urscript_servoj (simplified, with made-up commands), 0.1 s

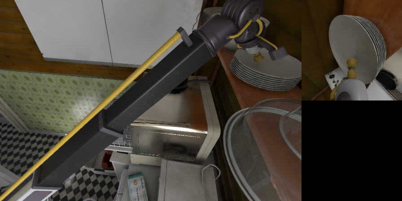R joints 15 130 314 314 0 -85 -100, 1000 -262 1782, 69 -19 -70, -71 2 -70, 40. Torso joints 704. Camera 482 -441 2006, 40 60 -69, 84 -54 2
servoj([0.2689, 2.2708, 0.314, 0.314, -0.0028, -1.4751, -1.7457])
rq_move(0)
set_torso([0.704])

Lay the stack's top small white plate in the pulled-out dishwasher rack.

servoj([0.2689, 2.2597, 0.313, 0.313, -0.0027, -1.4643, -1.7457])
